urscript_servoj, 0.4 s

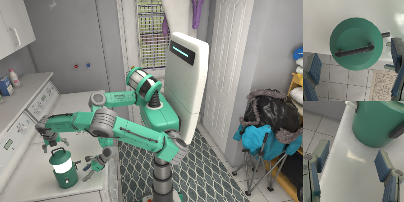R joints 105 -9 55 103 46 76 -50, 510 58 78, 79 0 -61, 0 -100 0, 70. L joints 128 -2 38 62 -13 -59 -49, 623 5 277, 7 -34 -94, -98 -21 0, 98. Torso joints 411. Base. Camera 288 936 998, -21 -85 -48, -97 25 -4
servoj([1.8351, -0.1575, 0.9553, 1.8029, 0.8062, 1.3325, -0.8778]) # right
rq_move(101) # right
servoj([2.2343, -0.0370, 0.6550, 1.0875, -0.2339, -1.0336, -0.8470]) # left
rq_move(38) # left
set_torso([0.411])
set_base([0.000, 0.000, 0.0000])

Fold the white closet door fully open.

servoj([1.8879, -0.0040, 0.9135, 2.0633, 0.7980, 1.4524, -0.7285]) # right
rq_move(113) # right
servoj([2.4917, 0.0102, 0.6072, 1.4064, -0.1989, -0.9591, -0.6293]) # left
rq_move(40) # left
